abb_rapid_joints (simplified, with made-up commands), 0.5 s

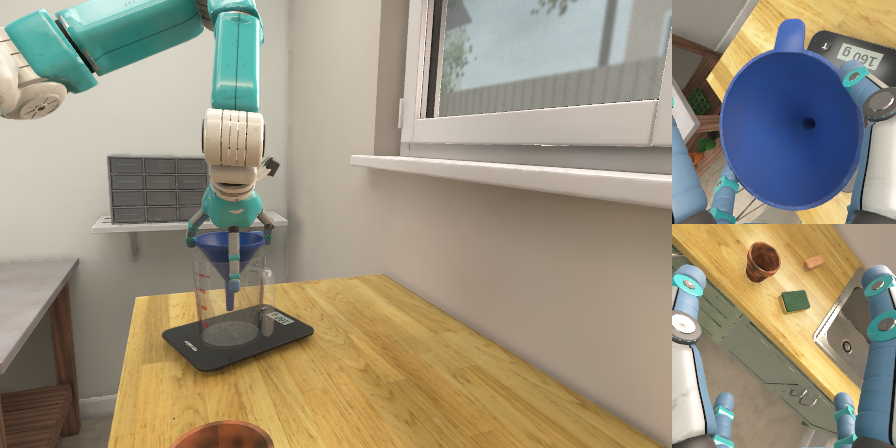R joints 43 35 -13 135 74 -90 108, 379 -94 348, 32 72 -61, 88 -47 -11, 126, tips 0 -73 123, 72 0 123, 0 72 123, -72 0 123. L joints -57 141 27 124 -76 79 94, 211 475 188, -48 45 -75, 68 73 1, 105, tips 0 57 126, 96 0 108, 0 -62 126, -95 0 110. Torso joints 607. Camera 691 -4 343, -50 85 -18, 86 51 3
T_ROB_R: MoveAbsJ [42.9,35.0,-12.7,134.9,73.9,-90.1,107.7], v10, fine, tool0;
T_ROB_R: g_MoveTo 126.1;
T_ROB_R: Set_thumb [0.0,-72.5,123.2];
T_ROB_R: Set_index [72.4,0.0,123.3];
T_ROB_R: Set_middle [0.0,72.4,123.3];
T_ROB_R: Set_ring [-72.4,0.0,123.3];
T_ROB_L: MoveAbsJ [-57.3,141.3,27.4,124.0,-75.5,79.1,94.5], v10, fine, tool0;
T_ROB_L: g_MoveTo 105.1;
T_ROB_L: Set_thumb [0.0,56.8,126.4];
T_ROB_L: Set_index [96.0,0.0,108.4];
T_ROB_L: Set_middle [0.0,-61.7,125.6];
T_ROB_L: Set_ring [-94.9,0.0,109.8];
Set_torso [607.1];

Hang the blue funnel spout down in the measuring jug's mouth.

T_ROB_L: MoveAbsJ [-60.0,143.0,27.7,123.1,-76.1,76.9,95.2], v30, fine, tool0;
T_ROB_L: g_MoveTo 90.1;
T_ROB_L: Set_thumb [0.0,46.5,127.3];
T_ROB_L: Set_index [96.1,0.0,108.3];
T_ROB_L: Set_middle [0.0,-48.3,127.5];
T_ROB_L: Set_ring [-96.5,0.0,108.9];
